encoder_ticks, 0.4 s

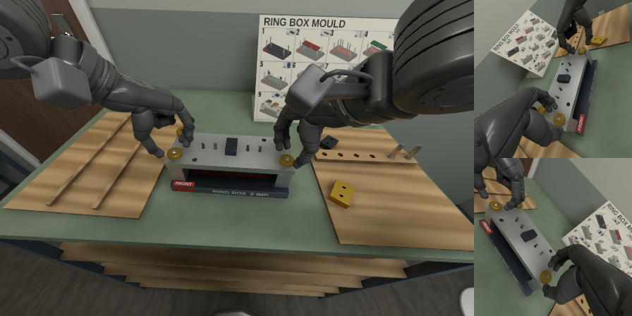R joints 150 49 -100 127 93 -75 65, 447 -131 111, 0 0 -100, 97 25 0, 35, tips 15 22 124, 24 72 126, 6 72 125, -10 41 63, -22 40 56. L joints 126 47 -79 114 100 -72 21, 478 95 112, 0 0 -100, -63 77 0, 36, tips 15 -22 124, 24 -72 125, 6 -74 125, -10 -39 64, -22 -39 58. Torso joints 112. Base. Head -4 30. Camera 228 -7 336, 68 -7 -73, -7 -100 2
3753,2611,910,3495,3107,1191,2792,35,15,22,124,24,72,126,6,72,125,-10,41,63,-22,40,56,3477,2588,1153,3346,3185,1224,2284,36,15,-22,124,24,-72,125,6,-74,125,-10,-39,64,-22,-39,58,112,0,0,2048,1997,2391

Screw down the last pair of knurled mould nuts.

3706,2637,942,3404,3159,1234,2550,34,15,22,124,24,72,126,6,72,125,-10,41,66,-22,40,59,3523,2559,1134,3311,3125,1175,2442,35,14,-22,125,24,-71,125,6,-72,125,-10,-40,66,-22,-39,59,112,0,0,2048,1998,2390
